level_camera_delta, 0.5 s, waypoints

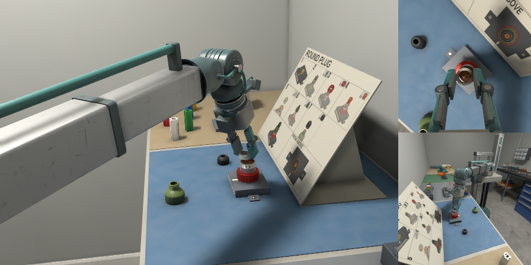R 84 369 833, 23 92 31, 80 0 -60, 29. Camera 1348, -2 36 93, 100 6 0

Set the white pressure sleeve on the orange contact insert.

R504504497500500500493
